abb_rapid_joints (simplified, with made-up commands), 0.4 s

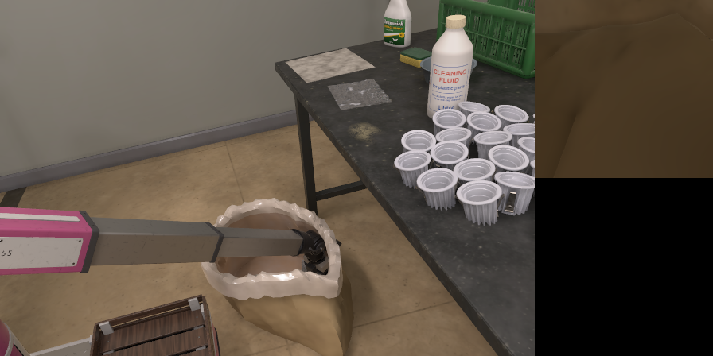R joints -26 55 326 327 1 -47 -7, 841 437 53, 11 7 -99, 53 -85 0, 78. Camera 554 -639 1263, 11 83 -55, 97 -22 -14
MoveAbsJ [-25.7,55.0,326.0,327.2,1.3,-47.4,-6.9], v10, fine, tool0;
g_MoveTo 78.1;

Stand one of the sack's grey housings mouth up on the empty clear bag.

MoveAbsJ [-25.8,55.0,328.8,330.0,1.5,-45.1,-7.0], v40, fine, tool0;
